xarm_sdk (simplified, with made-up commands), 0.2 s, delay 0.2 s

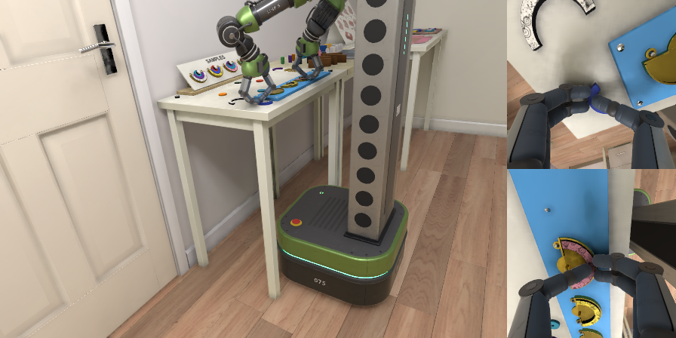R 171 -43 817, 2 -1 -100, -100 2 -2, 2, tips 0 -9 129, 12 10 131, -12 10 131. L 194 276 805, 0 -1 -100, -55 -84 1, 1, tips 0 9 129, 12 -9 131, -12 -9 131. Base. Camera -400 1168 1087, 53 -73 -44, -83 -55 -9
right.set_servo_cartesian([170.9, -43.1, 817.3, -178.9, -0.3, -91.2])
right.set_gripper_position(10)
right.move_thumb(0.0, -8.8, 129.1)
right.move_index(11.5, 9.8, 131.1)
right.move_middle(-11.5, 9.8, 131.0)
left.set_servo_cartesian([194.1, 276.2, 805.2, 179.6, -0.3, -33.3])
left.set_gripper_position(9)
left.move_thumb(0.0, 9.1, 129.4)
left.move_index(11.5, -9.4, 131.1)
left.move_middle(-11.5, -9.3, 131.2)
base.move(0.0, 0.0, 0.0)

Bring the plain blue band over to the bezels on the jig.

right.set_servo_cartesian([170.4, -43.5, 821.2, -178.8, -0.4, -91.2])
right.set_gripper_position(32)
right.move_thumb(0.0, -10.9, 129.1)
right.move_index(11.5, 11.8, 131.2)
right.move_middle(-11.5, 11.8, 131.1)
left.set_servo_cartesian([194.1, 277.4, 824.6, 180.0, -0.5, -33.8])
left.set_gripper_position(3)
left.move_thumb(0.0, 1.1, 124.4)
left.move_index(11.5, -2.5, 127.1)
left.move_middle(-11.5, -2.3, 127.3)
base.move(-0.1, 0.0, 0.0)
